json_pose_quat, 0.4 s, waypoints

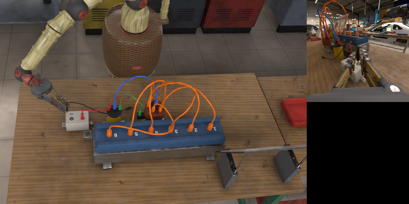R 573 -430 945, 73 67 -9, 68 -73 3, 12. Base. Camera 1589 -351 2262, -59 21 -78, 20 97 11
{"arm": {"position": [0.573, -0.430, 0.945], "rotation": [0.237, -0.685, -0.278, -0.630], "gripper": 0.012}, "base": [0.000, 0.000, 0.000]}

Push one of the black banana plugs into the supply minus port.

{"arm": {"position": [0.593, -0.420, 0.930], "rotation": [0.241, -0.681, -0.264, -0.639], "gripper": 0.000}}
